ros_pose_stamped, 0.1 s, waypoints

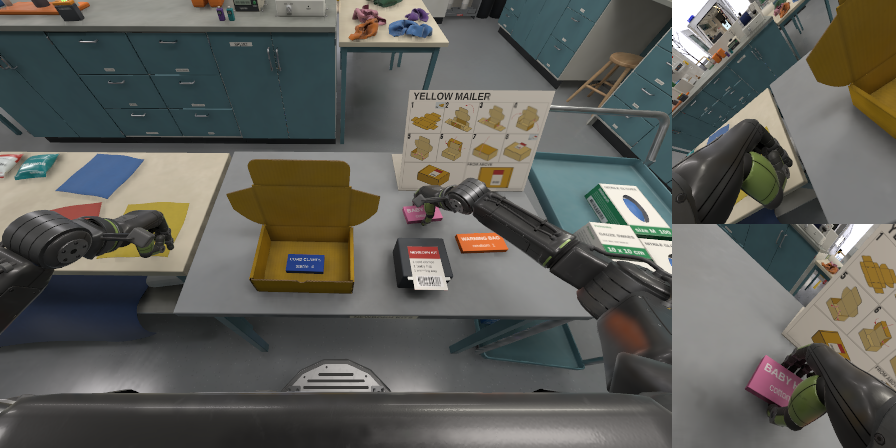R 580 -264 815, 1 2 -100, 99 12 1, 58, tips 15 14 124, 21 86 125, 4 88 125, -12 87 122, -27 89 109. L 388 378 939, 0 -1 -100, -100 0 0, 0, tips 21 -44 80, 17 -48 124, 6 -43 74, -10 -40 66, -22 -38 60. Base. Head 0 54. Camera 95 1 1430, 59 0 -81, 0 -100 0
right_pose: {position: {x: 0.5796, y: -0.2636, z: 0.8147}, orientation: {x: -0.663, y: -0.749, z: -0.011, w: 0.005}}
right_gripper: {position: 0.0579}
right_thumb: {thumb_x: 0.0153, thumb_y: 0.0142, thumb_z: 0.1240}
right_index: {index_x: 0.0209, index_y: 0.0861, index_z: 0.1255}
right_middle: {middle_x: 0.0039, middle_y: 0.0881, middle_z: 0.1250}
right_ring: {ring_x: -0.0125, ring_y: 0.0872, ring_z: 0.1215}
right_little: {little_x: -0.0270, little_y: 0.0886, little_z: 0.1089}
left_pose: {position: {x: 0.3876, y: 0.3783, z: 0.9394}, orientation: {x: 0.708, y: -0.706, z: 0.003, w: 0.003}}
left_gripper: {position: 0.0000}
left_thumb: {thumb_x: 0.0210, thumb_y: -0.0440, thumb_z: 0.0802}
left_index: {index_x: 0.0173, index_y: -0.0481, index_z: 0.1242}
left_middle: {middle_x: 0.0059, middle_y: -0.0435, middle_z: 0.0743}
left_ring: {ring_x: -0.0097, ring_y: -0.0400, ring_z: 0.0663}
left_little: {little_x: -0.0222, little_y: -0.0384, little_z: 0.0595}
base: {forward: 0.0000, left: 0.0000, turn_left: 0.000}
head: {pan: -0.001, tilt: 0.944}

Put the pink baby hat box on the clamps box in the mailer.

right_pose: {position: {x: 0.5799, y: -0.2644, z: 0.8156}, orientation: {x: -0.663, y: -0.749, z: -0.012, w: 0.005}}
right_gripper: {position: 0.0396}
right_thumb: {thumb_x: 0.0153, thumb_y: 0.0232, thumb_z: 0.1230}
right_index: {index_x: 0.0209, index_y: 0.0791, index_z: 0.1255}
right_middle: {middle_x: 0.0039, middle_y: 0.0821, middle_z: 0.1250}
right_ring: {ring_x: -0.0125, ring_y: 0.0802, ring_z: 0.1215}
right_little: {little_x: -0.0280, little_y: 0.0825, little_z: 0.1089}
left_pose: {position: {x: 0.3874, y: 0.3781, z: 0.9396}, orientation: {x: 0.708, y: -0.706, z: 0.003, w: 0.003}}
left_thumb: {thumb_x: 0.0217, thumb_y: -0.0447, thumb_z: 0.0805}
left_index: {index_x: 0.0173, index_y: -0.0484, index_z: 0.1244}
left_middle: {middle_x: 0.0059, middle_y: -0.0434, middle_z: 0.0746}
left_ring: {ring_x: -0.0100, ring_y: -0.0399, ring_z: 0.0662}
left_little: {little_x: -0.0220, little_y: -0.0380, little_z: 0.0600}
base: {forward: -0.0002, left: 0.0005, turn_left: 0.000}
head: {pan: -0.012, tilt: 0.940}
